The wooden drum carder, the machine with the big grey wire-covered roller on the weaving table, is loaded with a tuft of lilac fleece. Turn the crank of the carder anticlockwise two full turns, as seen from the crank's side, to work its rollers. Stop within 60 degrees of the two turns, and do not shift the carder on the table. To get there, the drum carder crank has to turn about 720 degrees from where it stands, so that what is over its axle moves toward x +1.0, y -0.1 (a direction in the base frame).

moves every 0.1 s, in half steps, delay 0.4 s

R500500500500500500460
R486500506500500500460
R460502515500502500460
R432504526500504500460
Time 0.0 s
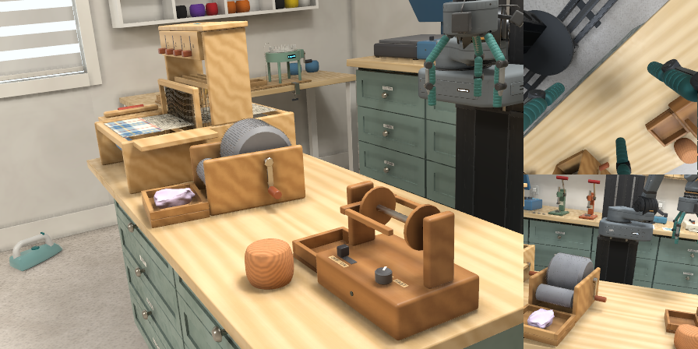C517 R603561535500600500546500411128e626461584

R412506536500504500460
R404508540499504502460
R404510542499506502460
R404512540499506502460
R403514540499504502466
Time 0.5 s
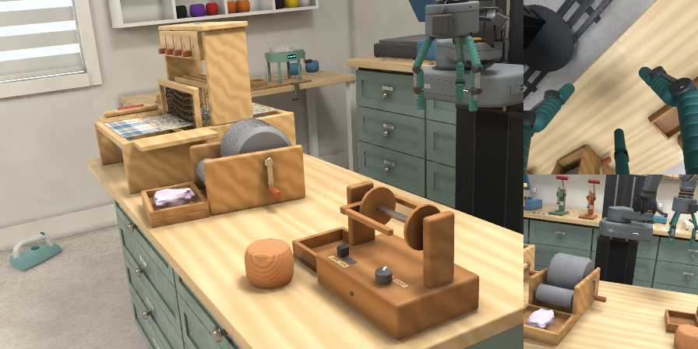C517 R590561541500600500544500410096e619461585

R403516540499504502500
R403518538499506502500
R404520536
R406522537499504502500
R404526536499506502500
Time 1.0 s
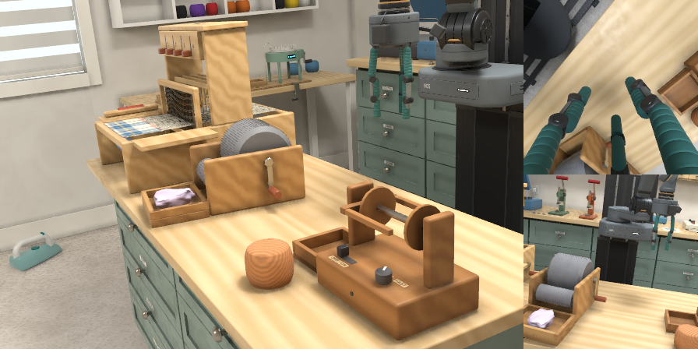C517 R564565552499600500540500408051e603463588

R404528534499506502500
R405534530499504502500
R408538529499504504500
R409544525499504504500
R410550521499506502500
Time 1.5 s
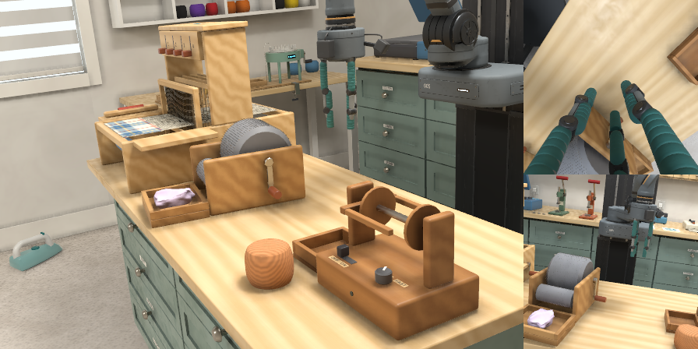C517 R538571562499600500535500406044e583469589

R414558516499504502500
R422568508
R437568500
R456560493
R475540493
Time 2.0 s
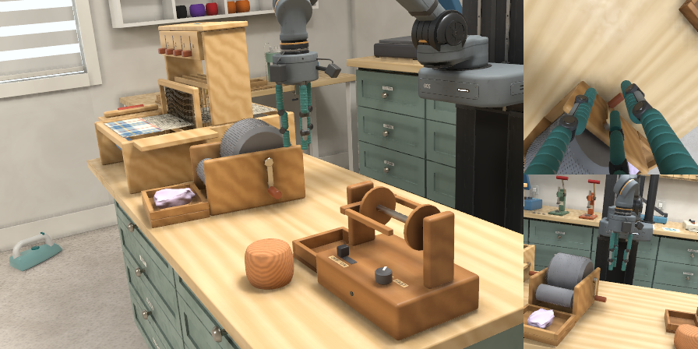C517 R513584569499600500532500405044e561481590

R491516495
hold
hold
R501500498
hold
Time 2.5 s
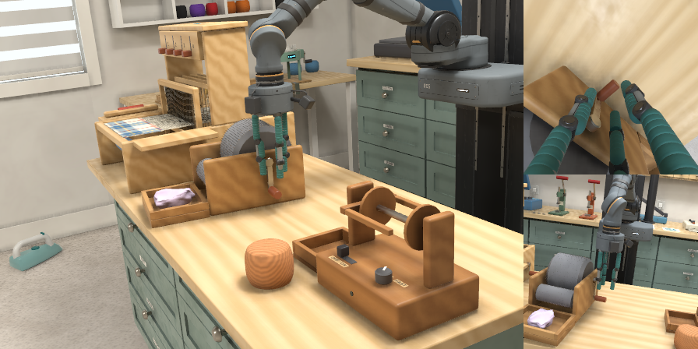C517 R503597569498600500531500405044e551493589

R499506498501500498487
R496528493503500490500
R493552489505500483500
R496562493505498483500
R506552500504498487500
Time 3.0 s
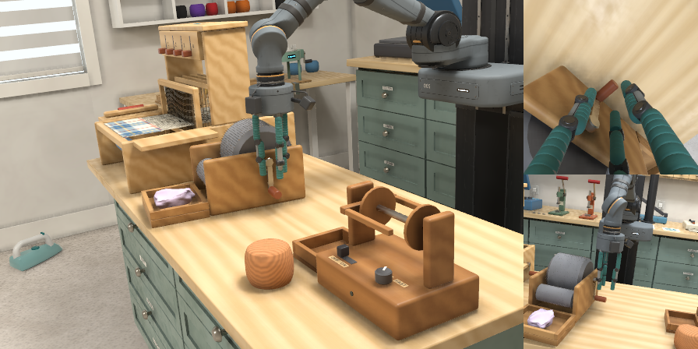C517 R503598569498600499532500405044e551493589

R523528507503500489500
R536510513503500489500
R545502516503500489500
R549494517503500490500
R547482516501500498500
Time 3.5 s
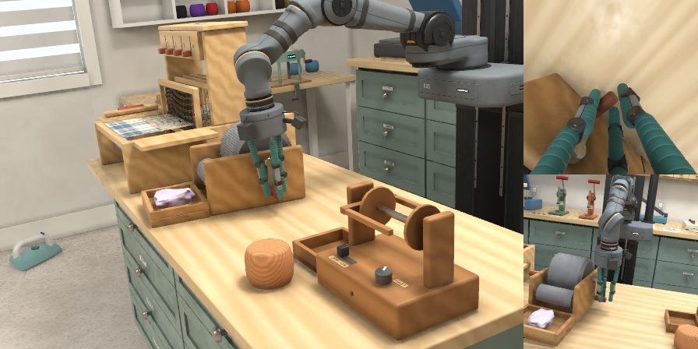C517 R504610568512599504532500405031e542509587

R542472514499500504500
R536464513498500508500
R528462510497500510500
R521466508497502511500
R513476506495502515500
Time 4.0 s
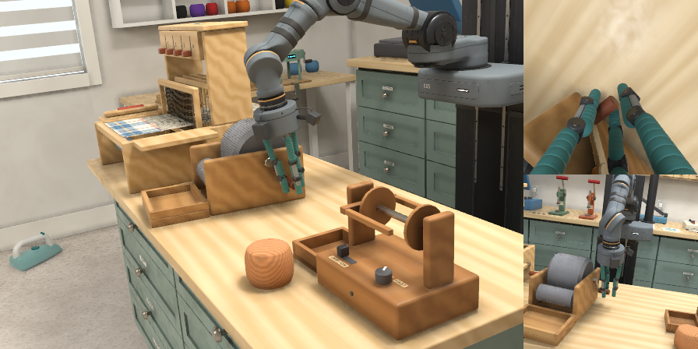C517 R516607572516599505533500405031e547499588

R505488504493500523500e549462502
R499496502491500529500
R496498499491500531500
R492498500491502529500
R490494499491502529500
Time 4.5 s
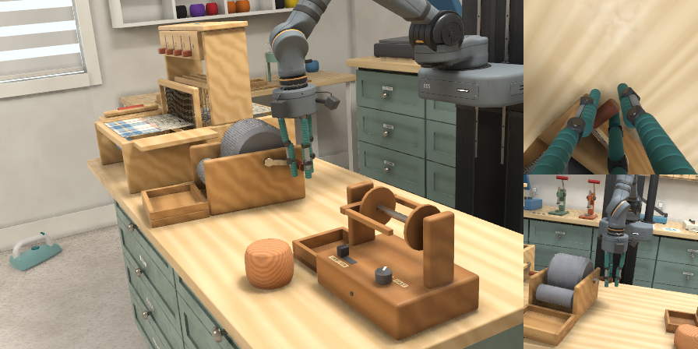C517 R520600573500600499533499405031e559485590

R492488498491500531500
R498480499491500531500
R499472502493500525500
R499462502494500519500
R498452501495500515500
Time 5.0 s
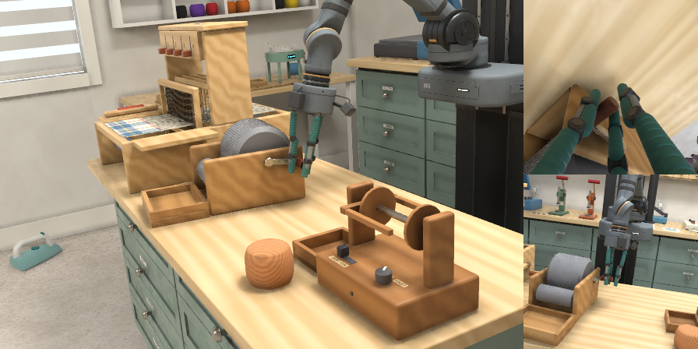C517 R518599573471595490532500405031e570479590

R494446500495500515500
R488444498494500513500
R481446494495500509500
R473450492
R464456487502500499500
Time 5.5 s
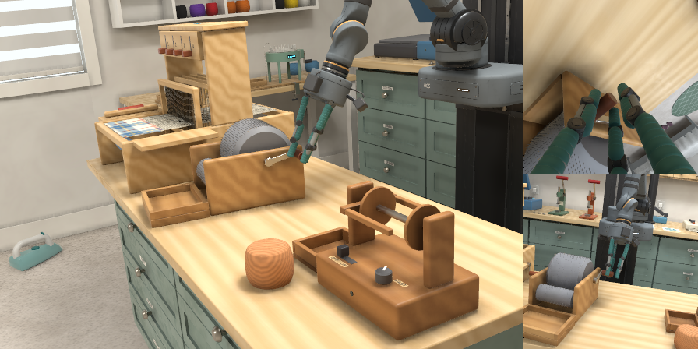C517 R519588573454587485532500405031e580472593

R455462484504500495500
R446472480502498492500
R438484477502498492500e461518492
R436496477502500492500
R444506477502500492500
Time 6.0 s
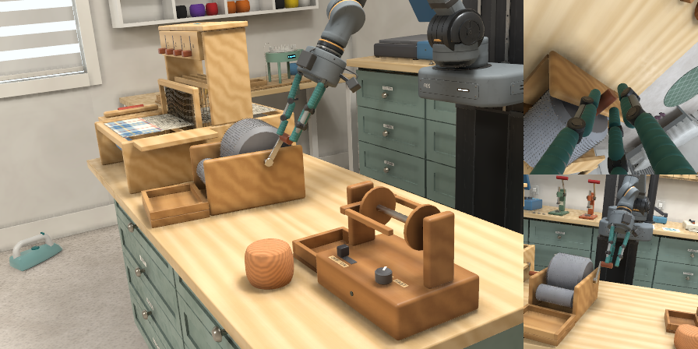C517 R511575570452586484532500405031e584468595

R446518480502500494500
R449526481501500496500
R457536483501500496500
R463542485
R472544490499498498500
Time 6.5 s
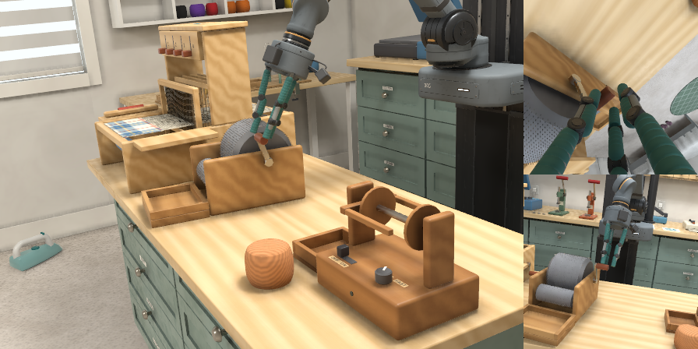C517 R495574565460591487532500405031e571474592

R479544492499498496500
R485546494503500490500
R490548497506500487500
R498546499503500489500
R508540502502500492500
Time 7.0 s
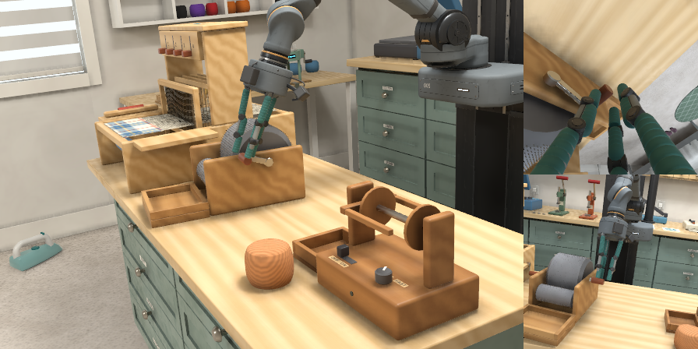C517 R486585562464592487532500405031e560485589

R521536508502500492500
R530534511503500489500
R534536512505500485500
R534538512506500479500
R536540513509500476500
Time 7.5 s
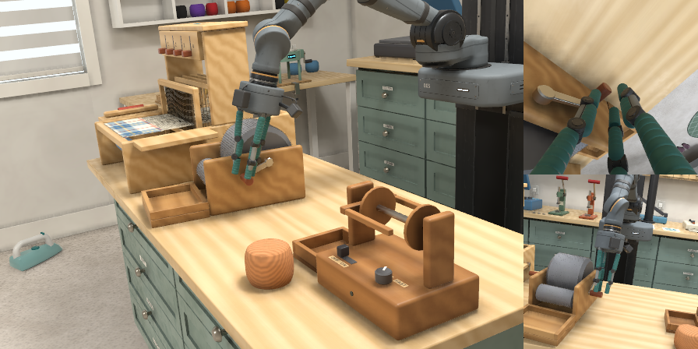C517 R487596562474596491532500405031e553493588

R532536512509500476500
R534532512508500473500
R538528513509500471500
R545520516510500472500
R547510516509500476500
